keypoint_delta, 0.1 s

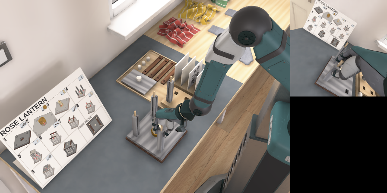R 56 1028 667, -14 97 -19, -77 1 63, 19, tips 15 28 125, 24 61 126, 6 63 126. Base. Camera 1197, -1 77 64, 100 1 0

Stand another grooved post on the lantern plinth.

R500508500488500510512500490t500505499i499497499m500498499
